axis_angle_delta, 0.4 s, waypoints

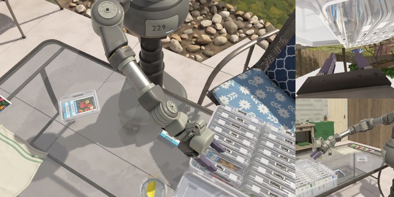R 733 1 184, 62 60 -51, -70 71 0, 58. Camera 920 -267 905, -53 14 -84, 26 97 0

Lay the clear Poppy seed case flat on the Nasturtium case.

position: 0.2 0.2 -6.7; rotation: 0.69 -0.35 0.63 0.4
